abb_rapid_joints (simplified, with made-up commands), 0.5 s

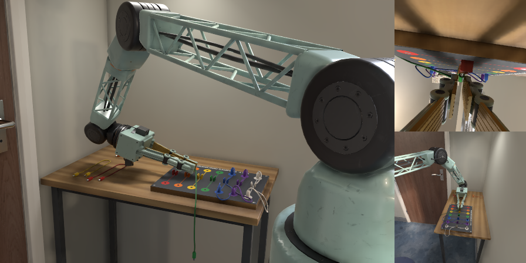R joints 35 77 64 -37 105 157, 497 -571 857, -96 -3 -27, 3 -100 0, 10. Torso joints 162. Base. Camera 85 531 1284, 32 -91 -25, -94 -34 3
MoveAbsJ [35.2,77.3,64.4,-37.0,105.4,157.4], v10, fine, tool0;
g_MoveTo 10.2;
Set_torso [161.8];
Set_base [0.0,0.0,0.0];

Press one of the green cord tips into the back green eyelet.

MoveAbsJ [35.1,77.3,63.9,-36.9,105.3,157.2], v10, fine, tool0;
g_MoveTo 8.6;
